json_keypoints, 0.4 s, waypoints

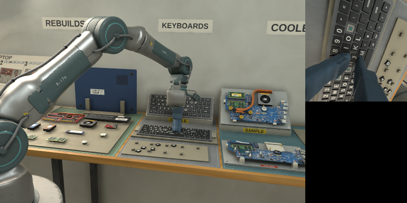R 646 -131 30, -26 -15 -95, -86 -41 30, 14. Base. Camera -217 -658 427, 77 58 -27, 60 -80 2
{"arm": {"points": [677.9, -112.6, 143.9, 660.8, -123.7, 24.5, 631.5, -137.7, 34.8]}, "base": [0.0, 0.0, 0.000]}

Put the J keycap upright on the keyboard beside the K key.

{"arm": {"points": [677.7, -112.5, 142.5, 662.3, -122.8, 22.5, 629.5, -138.5, 34.0]}}
